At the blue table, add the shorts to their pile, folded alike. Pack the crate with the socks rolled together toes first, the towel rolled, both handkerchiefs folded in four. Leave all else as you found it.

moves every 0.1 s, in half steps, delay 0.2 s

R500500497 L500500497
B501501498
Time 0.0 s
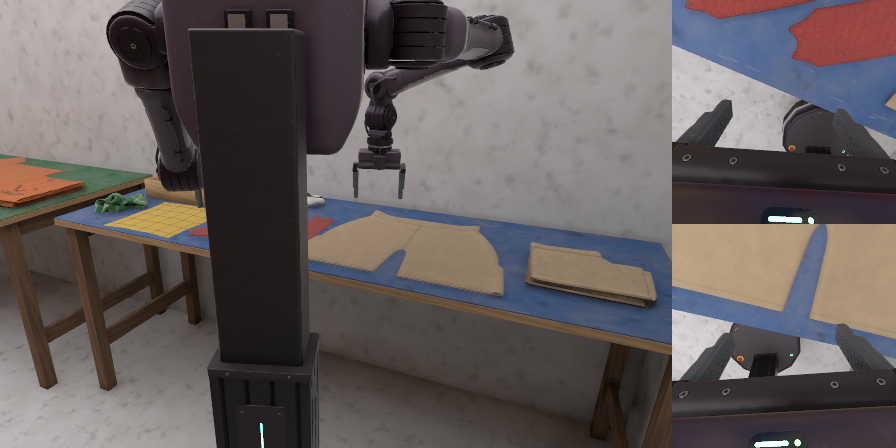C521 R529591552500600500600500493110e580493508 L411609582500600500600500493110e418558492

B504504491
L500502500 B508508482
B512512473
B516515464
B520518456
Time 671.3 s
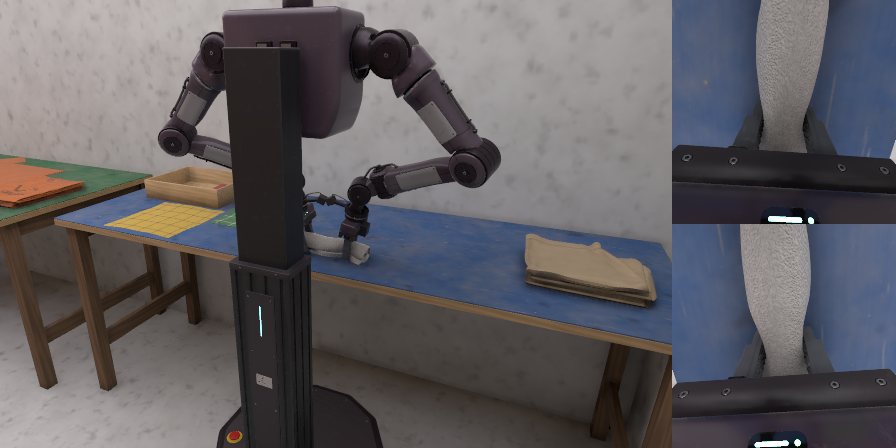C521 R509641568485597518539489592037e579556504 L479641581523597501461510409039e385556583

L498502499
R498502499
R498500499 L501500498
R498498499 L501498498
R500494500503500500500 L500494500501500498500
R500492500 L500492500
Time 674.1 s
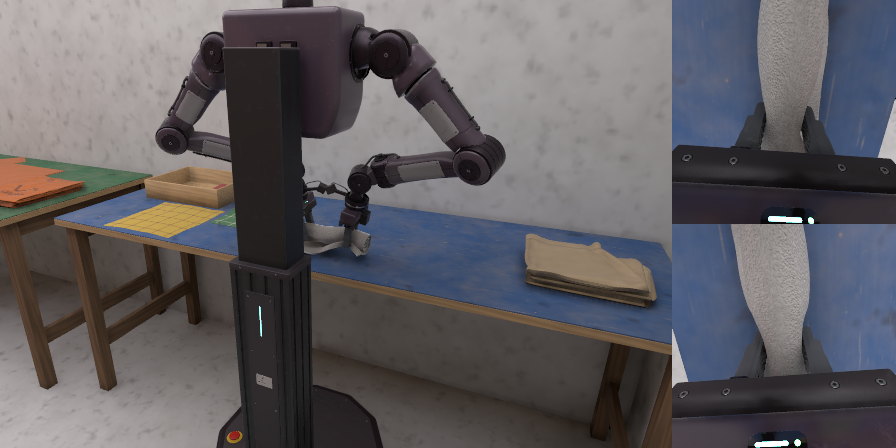C521 R510633569486597521539486591035e580554502 L480633582524597504461513409033e383554583

hold
hold
R501502498500500500497 L498502499
hold
hold
R498500499500500500508
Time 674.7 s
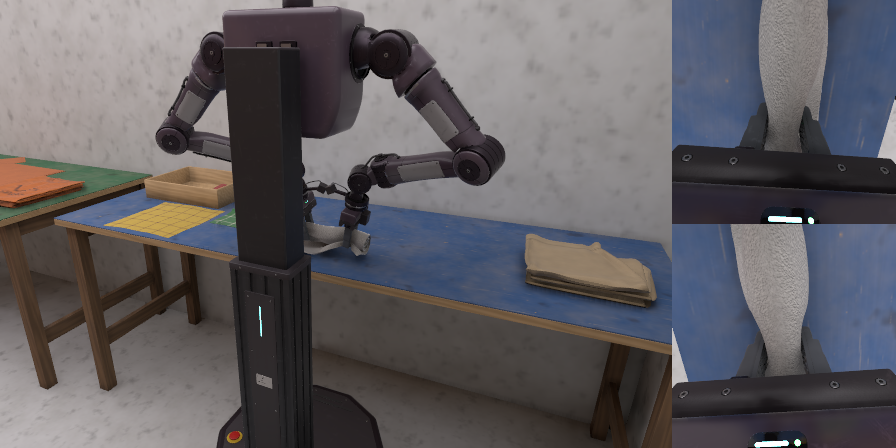C521 R510633569486597521539486591033e580554502 L480632582524597504461513409031e383554583

hold
hold
hold
R500502497500500500497 L498502499501500498497
L500502497501500498496
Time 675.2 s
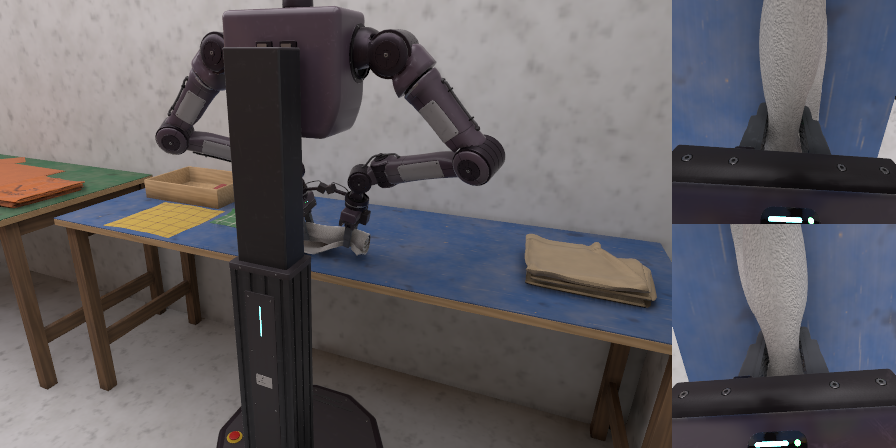C521 R510632569486597521539486591031e580554502 L480632582524597504461513409031e383554583

L501500498500500500508
L500500500
R500502500500500500508
R500502500500500500497
L498502499500500500497
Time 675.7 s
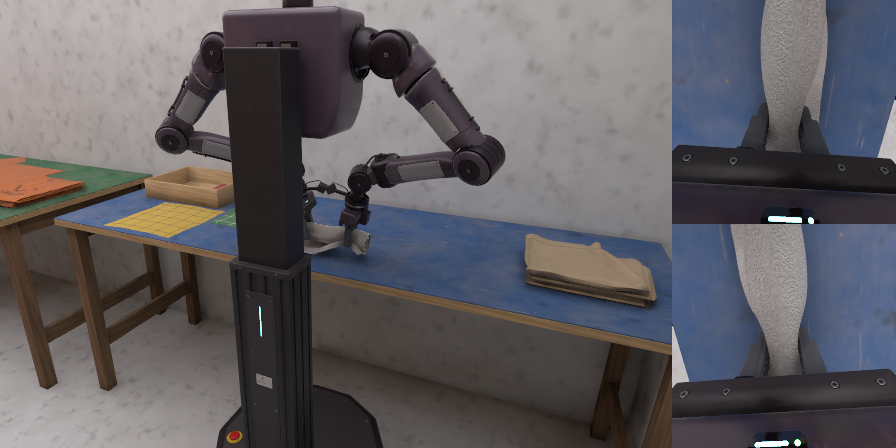C521 R510632569486597521539486591028e580554502 L480632582524597504461513409029e383554583

hold
L498502499500500500508
hold
hold
hold
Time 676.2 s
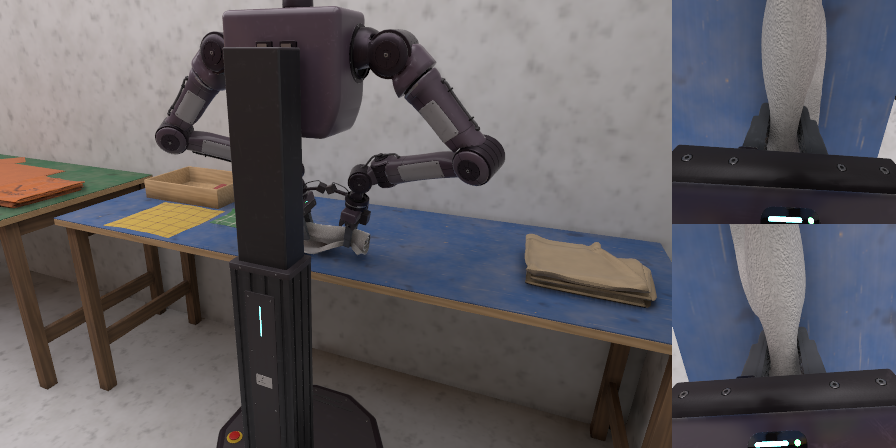C521 R510633569486597521539486591026e580554502 L480632582524597504461513409027e383554583

R498494499 L498494499
R500484500 L500484500
R502474501501500498500 L502474501503500500500
R502468501 L503468503
R502466504503500500500 L502466504503500500500
R503466505 L502468507
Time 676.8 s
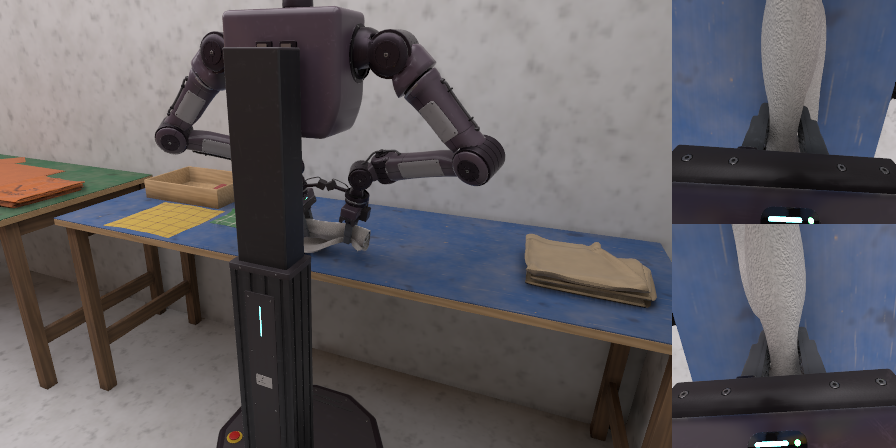C521 R510628570487597521539485591026e580554502 L480628582525597505461515409027e382554583

R503468505501500498500 L504470508501500498500
R504470508503500497500 L505470509501500498500
R504472511 L505472512504500498500
R504474514503500500500 L506474515
R508474522504500498500 L511474522504500498500
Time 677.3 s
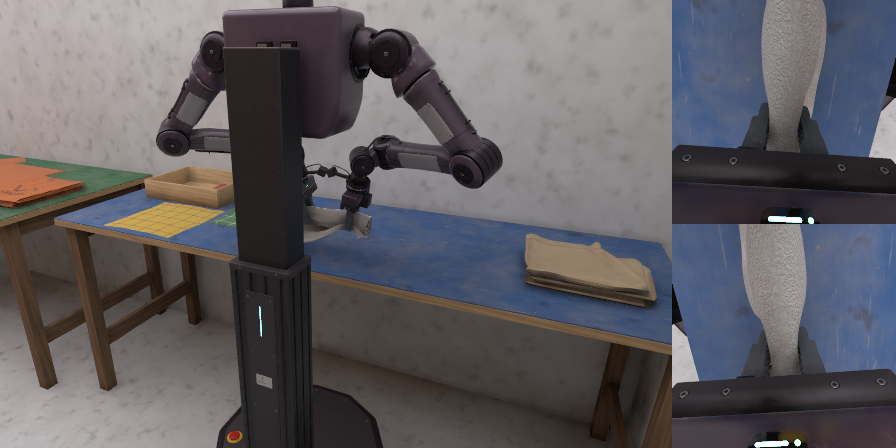C521 R511618572488596523539483591026e577557502 L481618585526596507461517409027e384556581

R513474531504500498500 L514474530504500498500
R518474541504500498500e480522540 L518474541504500498500e548528511
R520476548504500498500e503508565 L520476548503500500500e550514546
R524476556504500498500e534484585 L524476556506500499500e540486590
R527478561504500498500e546466589 L524478562e530466605
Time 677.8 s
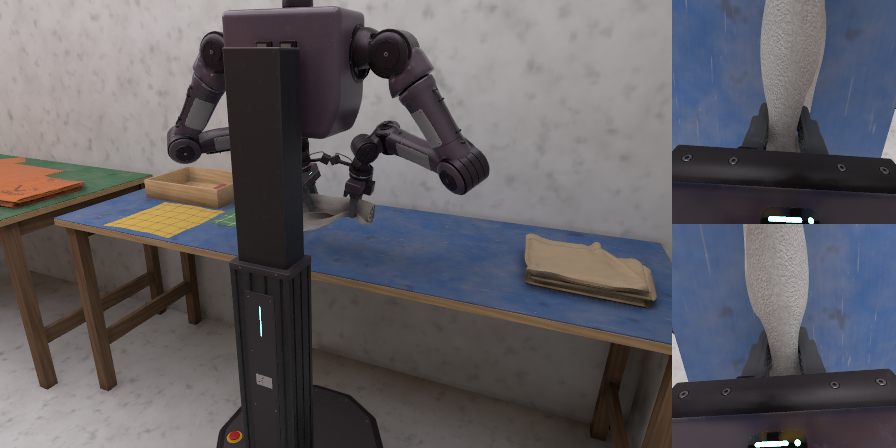C521 R515610581488596527539479590026e574561511 L485610593528595510461521410027e394561584

R529478563503500497500e540464577 L525480564503500500500e527464590
R527478561504500498500e532466565 L526480563504500498500e524464572
R526482563504500498500e529462555 L526480560504500498500e520464563
R529486563504500498500e528458551 L527484561504500498500e518460556
R527488561504500498500e526458547 L527488561504500498500e515458551
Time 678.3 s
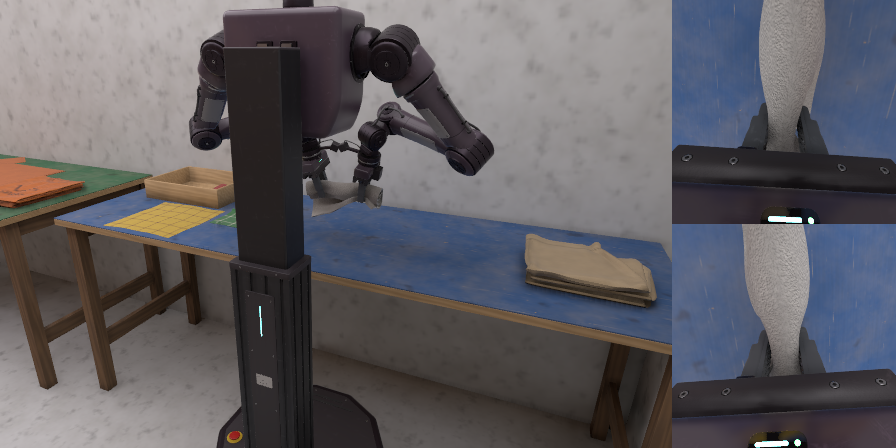C521 R522604598490595530538475589026e584551531 L492604611529595514461525411027e401552607

R524490559504500498500e524458543 L525490557504500498500e513458547
R524490556504500498500e521456541 L524492556e516458544
R525492554e516458537 L522492555501500498500e517460540
R524494556503500500500e507472532 L524492556501500498500e518472528
R524494556 L524494559503500500500
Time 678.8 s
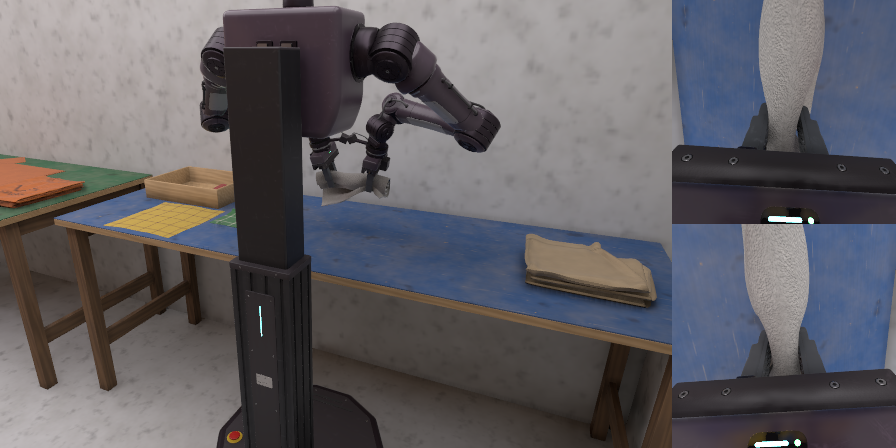C521 R529601615492594533538472588026e590540543 L500601628530594517462528412027e406540620

R524494556503500500500 L524494556
R524494559 L524494556503500497500
R526494560504500498500 L524494559
R524494559 L526496560
R527496559 L526496560503500500500
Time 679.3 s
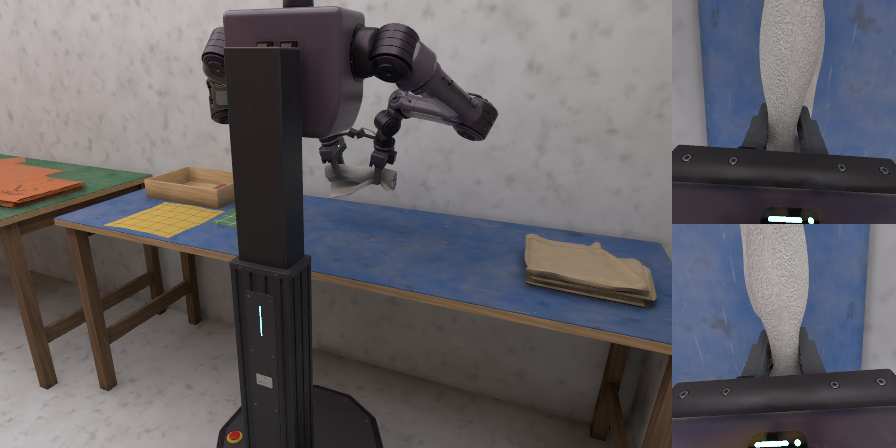C521 R537599632492593535538471588026e588537550 L507599644531593518462530412027e412538624

R526496560503500500500 L527496559
R526496560 L526498560504498498500
R525498557 L524498559
R520498548503500497500 L520498548
R513500534 L515498533
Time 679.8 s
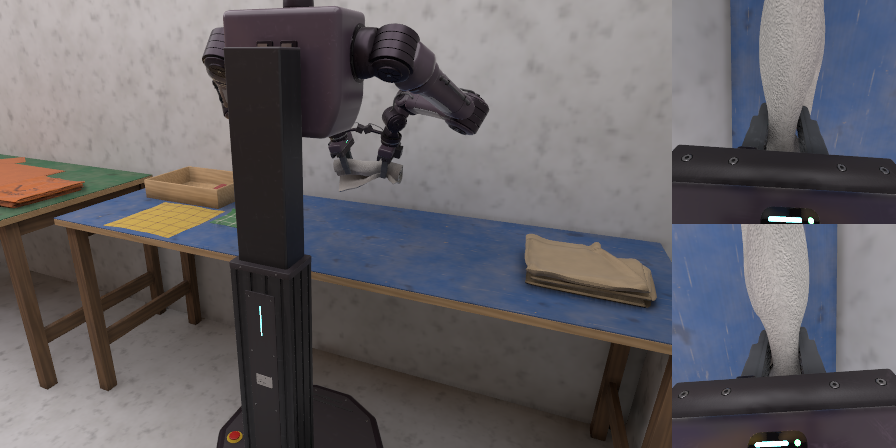C521 R544598649493593536537469587026e584534559 L514598661531593520463532413027e422535627

R507500516 L506500515
hold
L498500499
hold
hold
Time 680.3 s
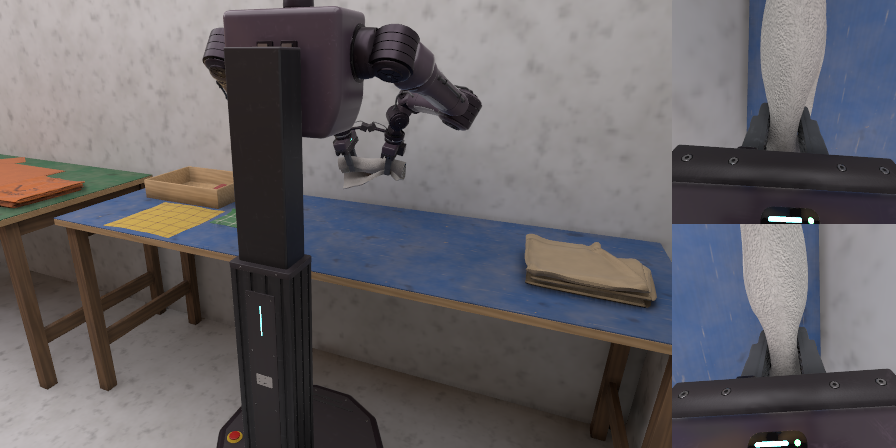C521 R547598655494593537537468587026e582533562 L517598668531593521463532413027e425534628

hold
B500505500
B500513500
B499522500
B498531500
B498540500
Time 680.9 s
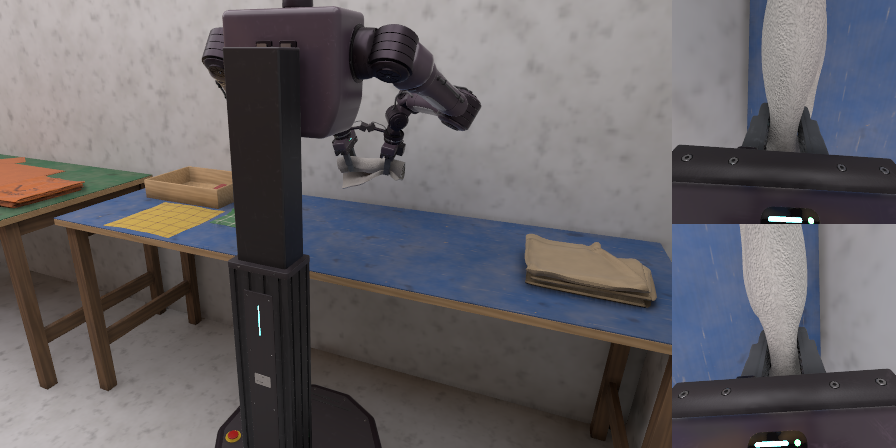C521 R544598656493593537537468587026e578533563 L514598669531593521463532413027e420534630

R496500499 B498546500
B498551500
B498556500
B498559499
B498561499
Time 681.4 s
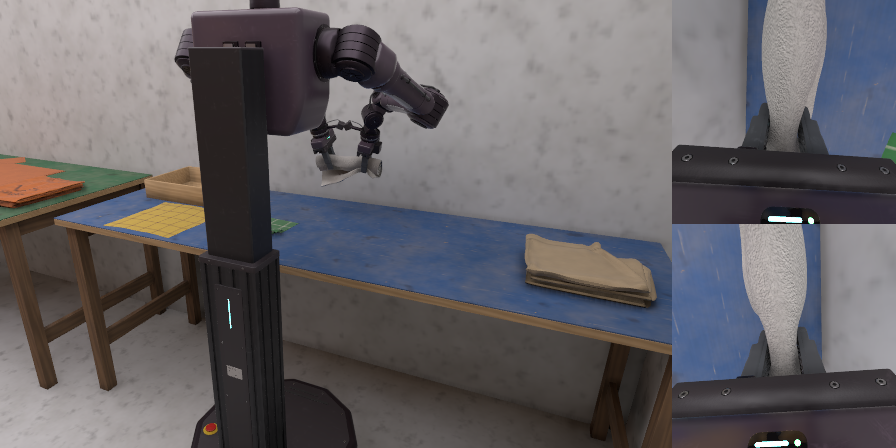C521 R521598665494593537537468587026e553533573 L491598678531593521463532413027e396534639

B498561500
B498560500
B498558500
B498555500
B498550500
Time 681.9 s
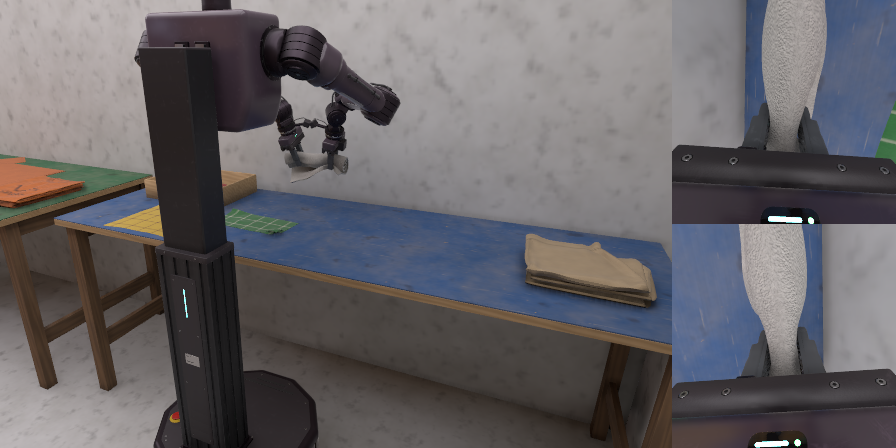C521 R489598677494593537537468587026e522533585 L460598690532593521463532413027e365534652

B498543500
R503500497502500501500 B498536500
B499528500
B499519500
R503502497 B500510500
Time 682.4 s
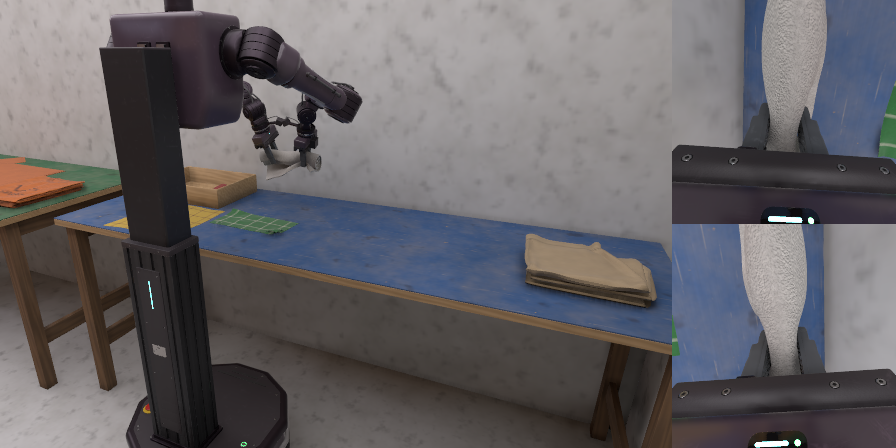C521 R466598686494593537537468587026e501533593 L436598699532593521463532413027e344534660

B500505500
B500508499
B501517499
B501527500
B501535500
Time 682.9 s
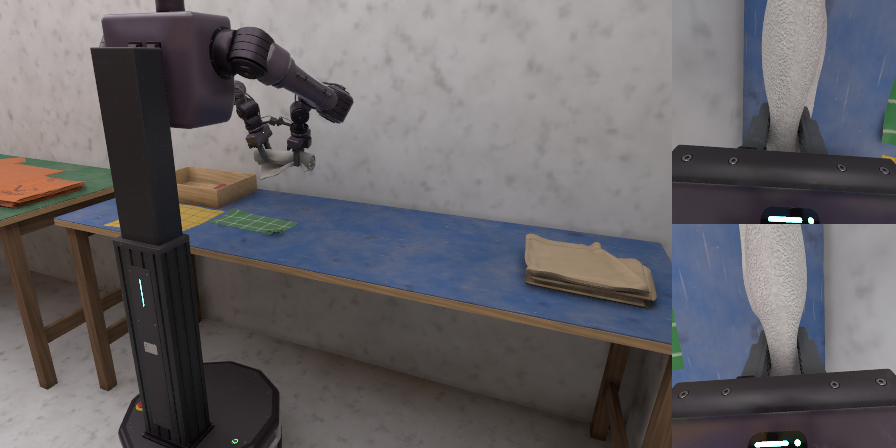C521 R462598688493592537538468587026e496533595 L432598701531593521463532413027e338534662

B501542499
B502549499
B502554499
B502557499
B502559499
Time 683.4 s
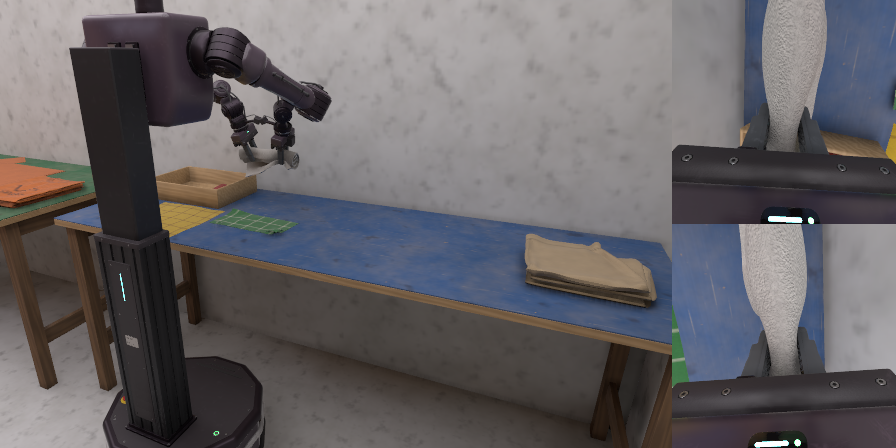C521 R442598697493592538538468587026e474533605 L412598710531593521462532413027e317534673

B502561499
B502560499
B502559499
B502556499
B502552499
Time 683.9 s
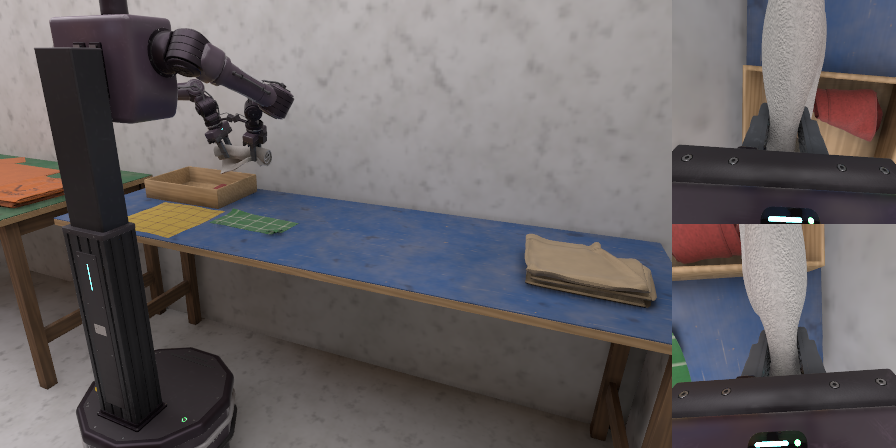C521 R412598712494593537538468587026e444533619 L382598725532593520462532413027e287534687

B502546499
B501539499
B501531500
B501523500
B501515500
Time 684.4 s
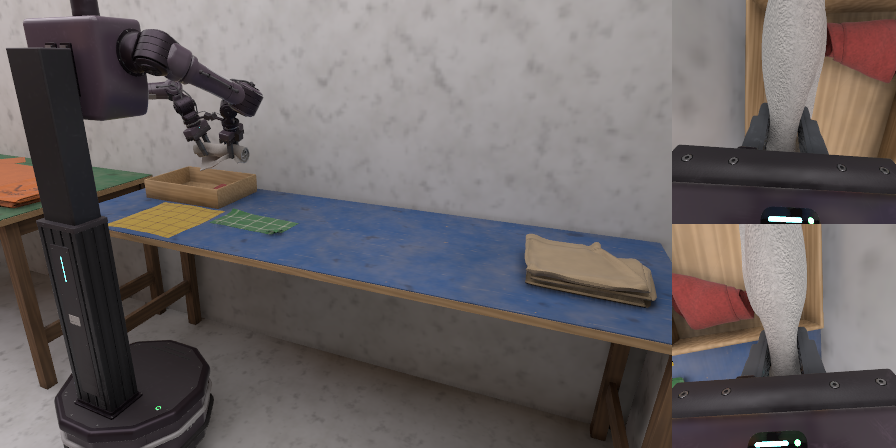C521 R389598723494593537538468587026e422533629 L359598736532593520462532413027e266534698

hold
hold
L504500495
hold
hold
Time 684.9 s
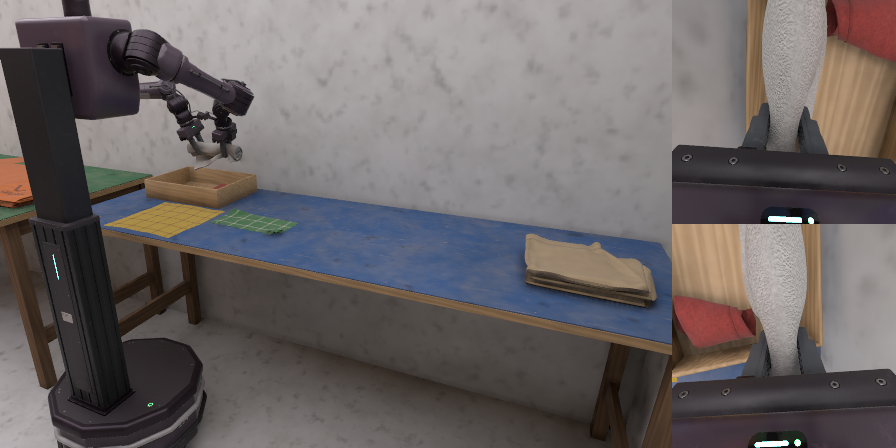C521 R385598725494593537538468587026e419533631 L355598738532593520462532413027e262534700

hold
hold
hold
R494500501 L494500501
R488500505 L488500505
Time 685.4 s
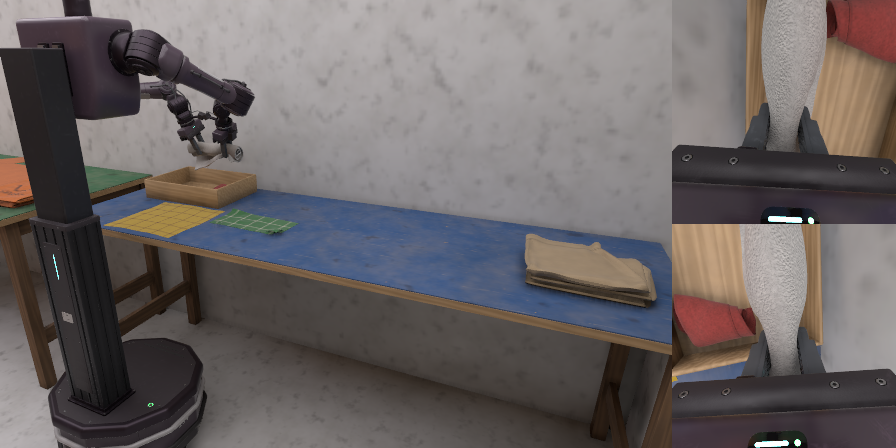C521 R385598725494593537538468587026e419533631 L355598738532593520462532413027e262534700

R480500512 L478502511
R474500515 L474502512
R472500516 L472500516
R473500517500498500500 L472500516
R474500515 L473500514
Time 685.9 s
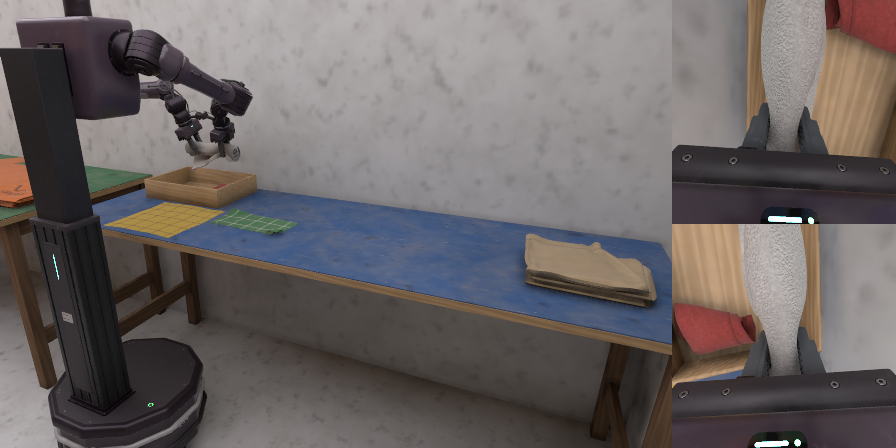C521 R380598728494593537538468587026e415533635 L350598741532593520462532413027e258533700

R474500515 L476500514501498498500
R478500511 L480500512
R484500507 L484502507
L493502502
L498500499
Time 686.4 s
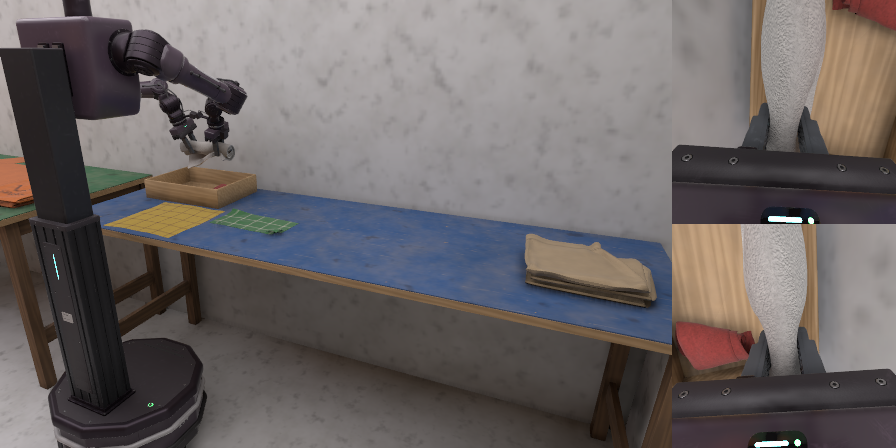C521 R374598732493593537538468587026e411533640 L344598745532592521463533413027e254533699

hold
hold
hold
hold
hold
L498500496
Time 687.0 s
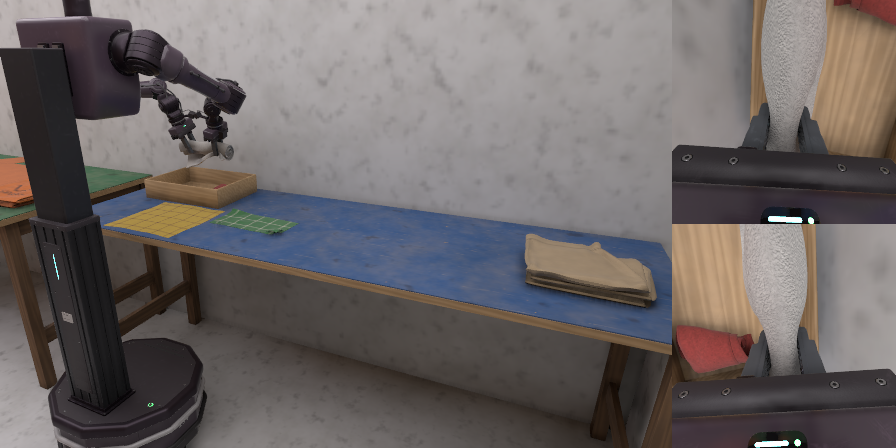C521 R373598733493593537538468587026e410532640 L343598746532592521463533413027e254533699

hold
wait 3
R500504497 L500504497
R500514497e500512500 L500516497e506512502
R500530497e502530501 L500530497e506528502
R501544498e500542500 L500542500e504542501
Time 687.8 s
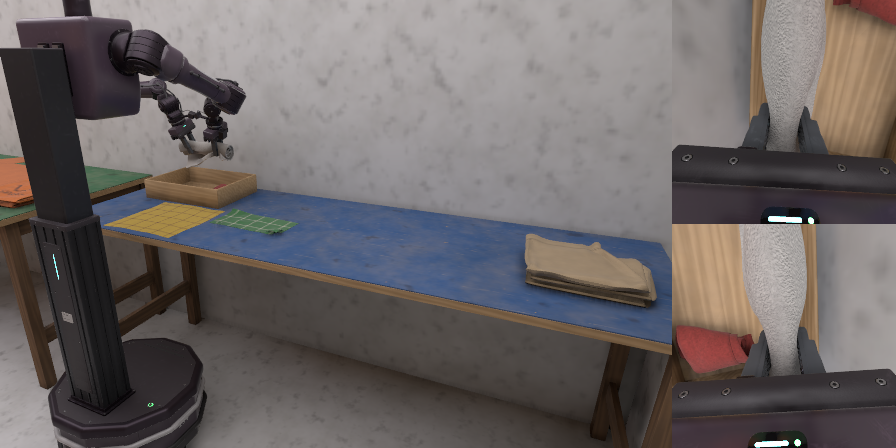C521 R373599733493593537538468587026e410534640 L343599745532592521463533413027e253534699

R501552498e498544499 L500552500e504544498
R500548497e498540499 L500548497e503540500
R498538496e500538500 L500540497e504538501
R500536497e502538501 L500536497e503538503
R500542500e499540502 L500542497e504542501
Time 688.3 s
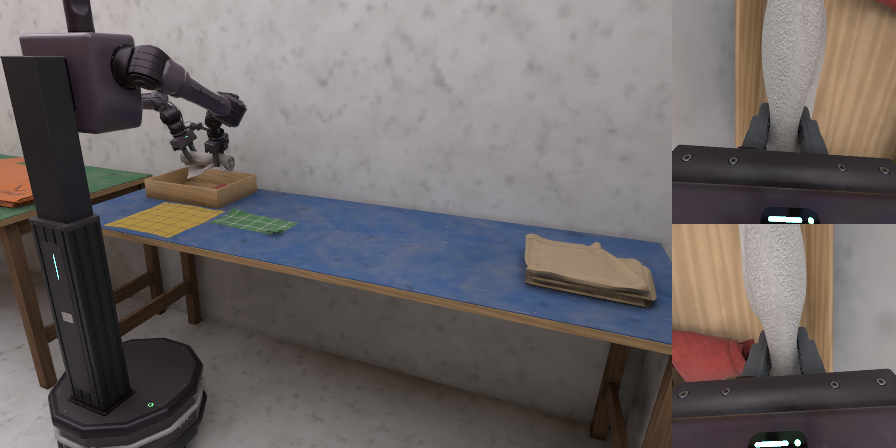C521 R373612733493593537537468587026e410545639 L343612746532592521463533413027e254545699

R500542500e499540502 L498542499e504540501
R498540499e500540500 L498540499e504538501
R500538497e500538500 L500536497e503538503
R500530497e502536501 L500530497e503536503
R500516497e502524501 L498516499e503524503
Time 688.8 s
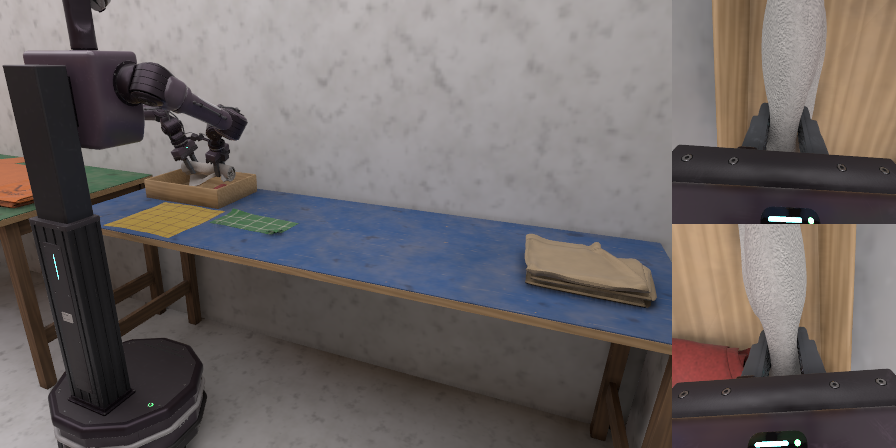C521 R373623733493593537538468587026e410556639 L343623745532592521463533413027e254556699

L498504499
hold
hold
hold
hold
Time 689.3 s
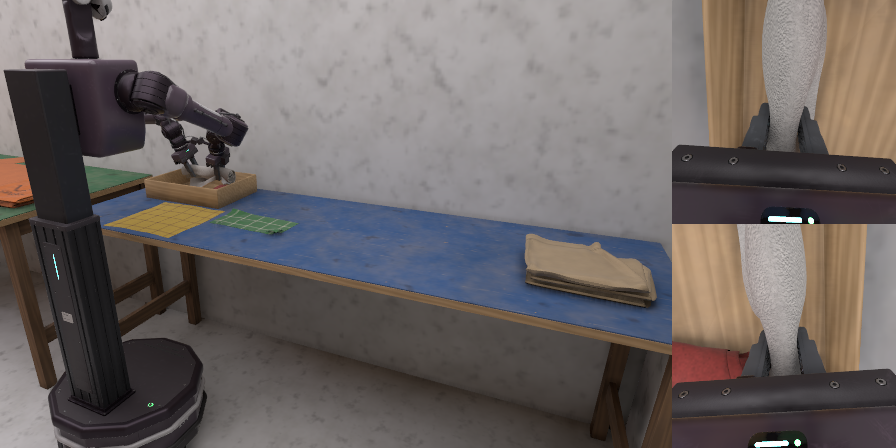C521 R373625733493593537538468587026e411559640 L343624745532592521463533413027e253559699

R502504501501500498500 L502504501
R503506505 L503508505502500501500
R507510511504500498500 L507510511503500500500
R509512515 L510512513504500498500
R509514515504500498500 L509514515
R506512515 L507514514504500498500
